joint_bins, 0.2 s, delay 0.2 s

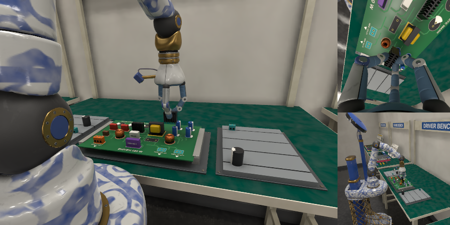R joints -28 10 -23 119 5 51 -19, 426 44 118, 1 0 -100, 93 36 1, 10, tips 0 -20 145, 5 8 142, -5 8 143. Torso joints 478. Base. Camera 10 -267 299, 75 58 -33, 60 -80 -4

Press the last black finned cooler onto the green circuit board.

124 130 132 137 129 116 134 54 128 128 128 128 128 128 128 128 128 128 128 128 128
